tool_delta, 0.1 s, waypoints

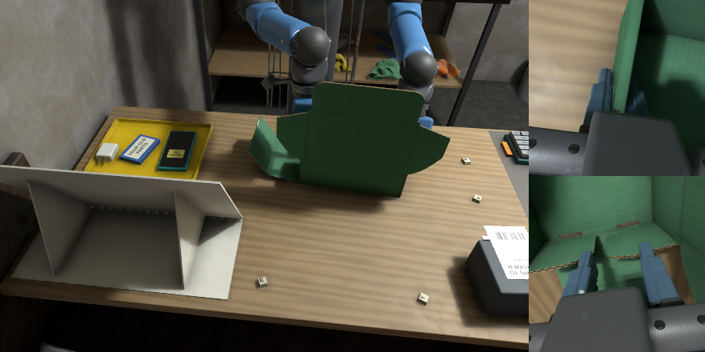R 87 602 730, -1 99 -11, -17 -11 -98, 45. L 314 652 692, -10 87 -49, -98 0 20, 13. Base. Camera 683, 0 70 71, 100 0 0

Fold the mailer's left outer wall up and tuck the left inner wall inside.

R499499503500499500501 L496497508500498499498 B500500500
